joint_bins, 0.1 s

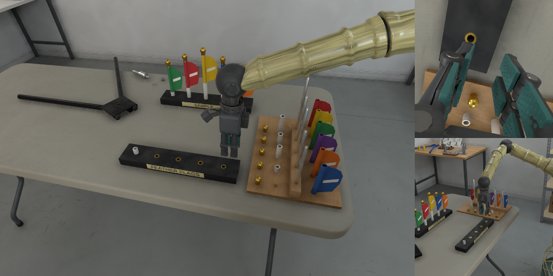R joints 119 40 55 106 107 70 8, 731 -173 840, 1 0 -100, 75 -66 1, 34. Torso joints 495. Camera 235 129 1394, 68 -31 -66, -45 -89 -5

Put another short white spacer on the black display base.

131 137 124 135 124 128 127 78 128
